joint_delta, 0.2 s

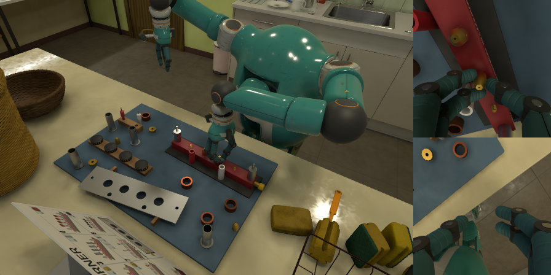R joints 94 99 -54 126 -62 101 -17, 322 -311 212, 0 0 -100, -32 -95 0, 34, tips 0 -27 146, 12 25 147, -12 25 147. L joints 105 52 -84 115 -84 84 -107, 400 97 65, 4 7 -100, -98 19 -2, 3, tips 0 12 145, 12 -14 147, -12 -2 142. Torso joints 469. Base. Camera 833 493 683, -50 -54 -67, -75 66 2

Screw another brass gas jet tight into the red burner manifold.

R499502500500500500498501t500500500i500500500m500500500 L501496501497500499503505t500503500i500497500m500496501 B500500500
